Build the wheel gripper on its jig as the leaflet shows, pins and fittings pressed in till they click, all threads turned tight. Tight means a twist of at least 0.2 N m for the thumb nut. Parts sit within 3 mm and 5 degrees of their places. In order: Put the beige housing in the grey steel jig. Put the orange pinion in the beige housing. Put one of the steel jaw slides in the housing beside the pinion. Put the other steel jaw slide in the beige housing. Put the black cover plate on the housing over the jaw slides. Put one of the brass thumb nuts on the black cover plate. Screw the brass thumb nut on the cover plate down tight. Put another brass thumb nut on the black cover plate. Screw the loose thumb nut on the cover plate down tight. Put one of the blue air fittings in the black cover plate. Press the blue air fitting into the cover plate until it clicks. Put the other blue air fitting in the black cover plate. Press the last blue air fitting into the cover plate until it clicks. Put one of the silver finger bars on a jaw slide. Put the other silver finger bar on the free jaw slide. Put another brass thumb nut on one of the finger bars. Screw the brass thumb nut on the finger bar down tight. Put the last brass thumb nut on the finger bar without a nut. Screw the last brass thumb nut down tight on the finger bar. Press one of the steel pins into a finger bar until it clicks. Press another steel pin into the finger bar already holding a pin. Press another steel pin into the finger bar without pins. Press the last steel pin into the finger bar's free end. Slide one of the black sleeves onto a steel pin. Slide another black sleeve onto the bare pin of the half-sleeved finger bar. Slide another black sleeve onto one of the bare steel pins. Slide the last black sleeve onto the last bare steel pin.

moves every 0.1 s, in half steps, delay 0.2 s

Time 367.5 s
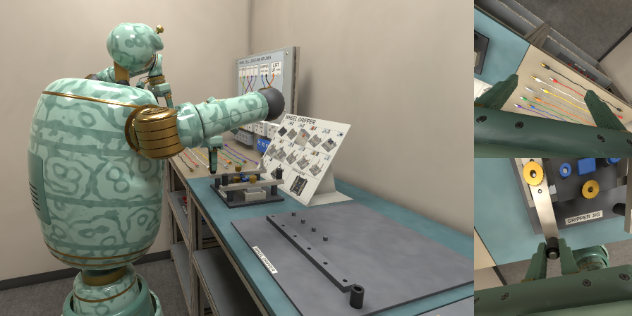C514 R476578521500600500534500406020e519514464 L421534572515598513434500575110e347502581

hold
hold
hold
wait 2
R498500499500500500511
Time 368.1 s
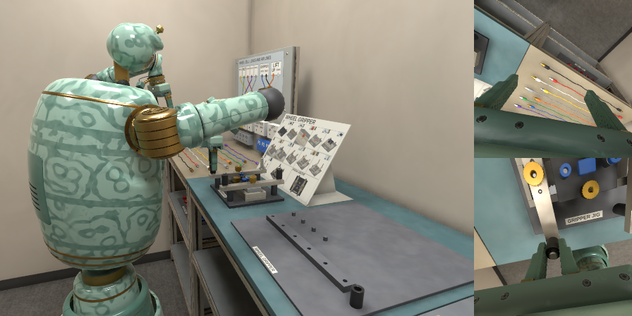C514 R476578521500600500534500406020e519514464 L421534572515598513434500575110e347502581

hold
hold
hold
R501488498
R501468498
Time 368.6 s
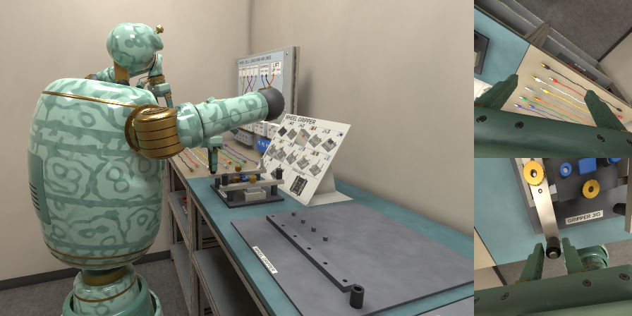C514 R476578521500600500534500406031e519514464 L421534572515598513434500575110e347502581

R506450489
R518442470
R534452446
R549478425
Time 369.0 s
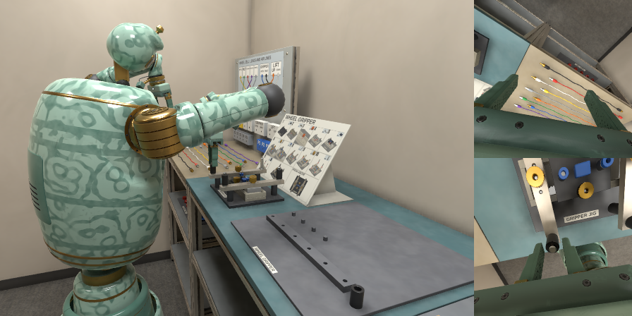C514 R478569518500600500534500406031e520508460 L421534572515598513434500575110e347502581

R556498411
R560506406
R560508406
R559510408
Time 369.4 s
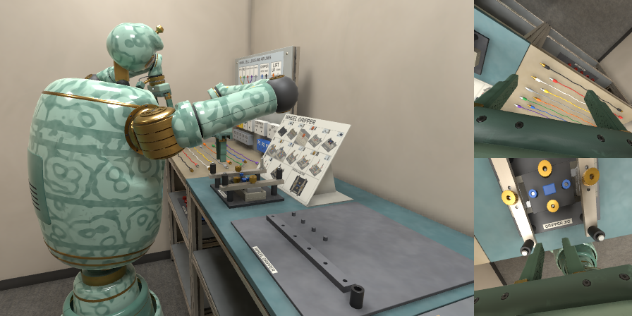C514 R488567503500600501534501406031e528507439 L421534572515598513434500575110e347502581

R559510408
R557510407
R558510405
R556510404
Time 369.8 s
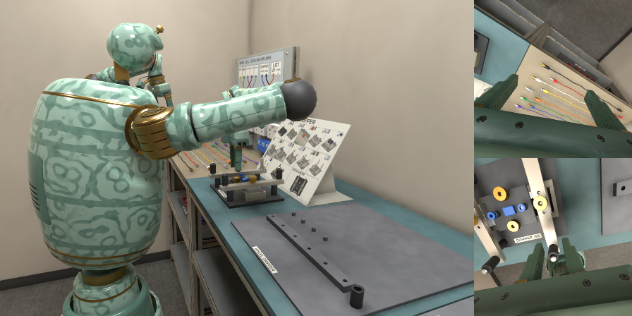C514 R501569483500600501534501406031e531510414 L421534572515598513434500575110e347502581

R554508404
R552508403
R552510403498500499503
R551510401
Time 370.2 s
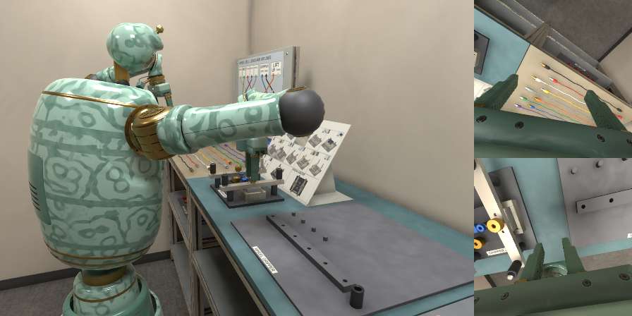C514 R513571463500600501534501406031e525516388 L421534572515598513434500575110e347502581

R549508400
R549508400
R547510399
R545510399
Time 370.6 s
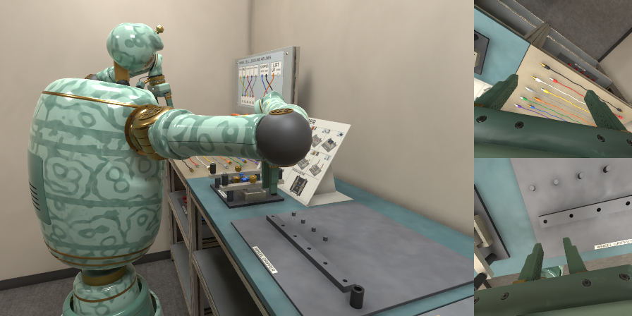C514 R525573439500600501534501406034e512526368 L421534572515598513434500575110e347502581

R541510398e434540450
R541510398e439536460
R541510398e442528465
R537510396497500501500e447518470
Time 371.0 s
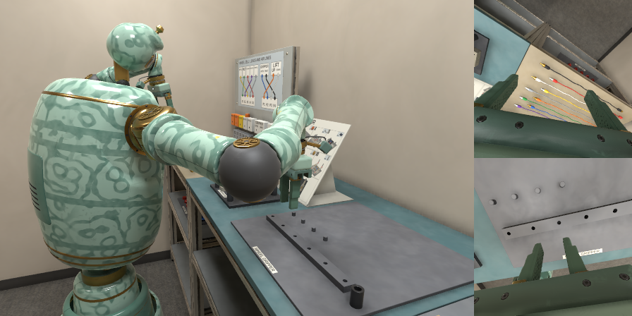C514 R534575417500600501534501406034e498535356 L421534572515598513434500575110e347502581

R538508395
R538508395
R538510395
R538510395e473498487
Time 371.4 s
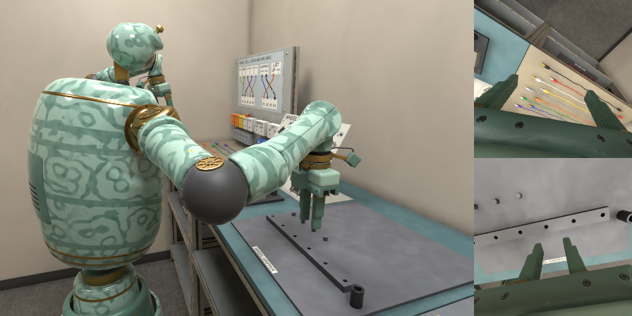C514 R540576398499600500534501406034e487537351 L421534572515598513434500575110e347502581

R537510396e482502492
R534512400
R529518415
R519530447
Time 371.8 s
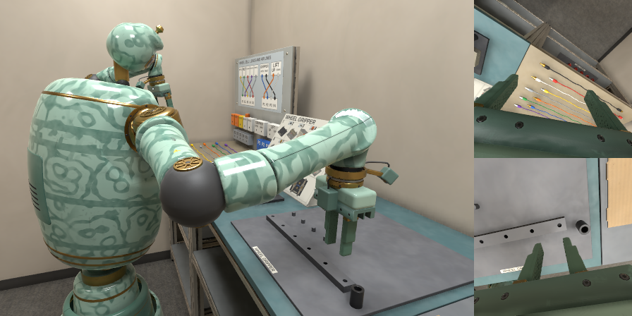C514 R548578376499600500534501406034e483536349 L421534572515598513434500575110e347502581

R507532477
R502518492
hold
hold
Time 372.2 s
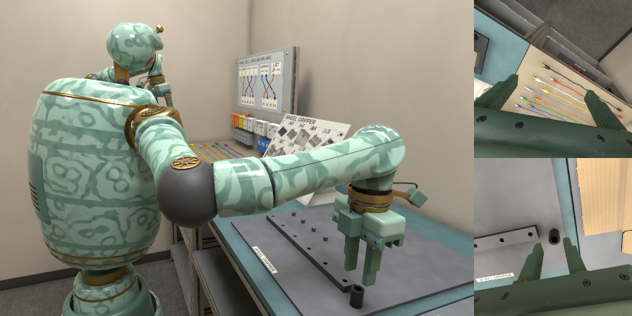C514 R551584366499600499534500406034e482537349 L421534572515598513434500575110e347502581

R501512498
R499526497e495514503
R498530499e496516501
R498528499e497514501
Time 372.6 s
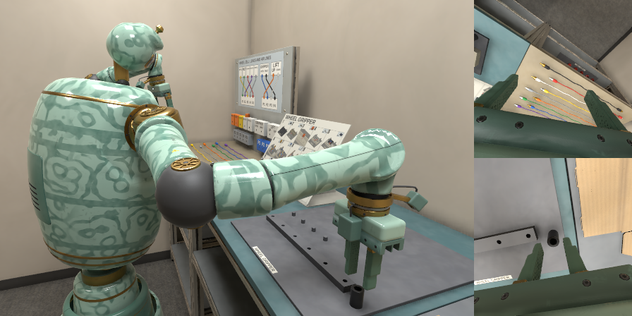C514 R551586366499600499534499406034e482538349 L421534572515598513434500575110e347502581

R500526500
R500524500
R500514500
hold
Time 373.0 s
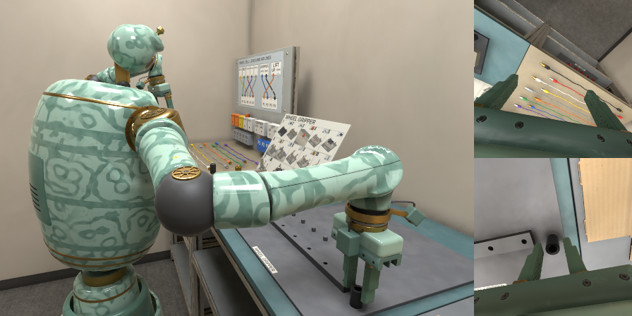C514 R551593366499600499534499406034e482540349 L421534572515598513434500575110e347502581

hold
R500500500500500500466
hold
hold
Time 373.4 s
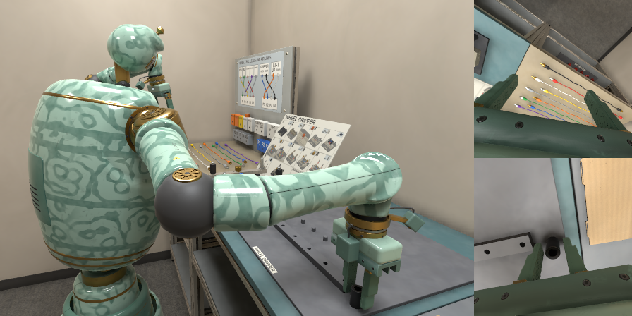C514 R551593366499600499534499406028e482541349 L421534572515598513434500575110e347502581

hold
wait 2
R499478502
R498456508
R493452536
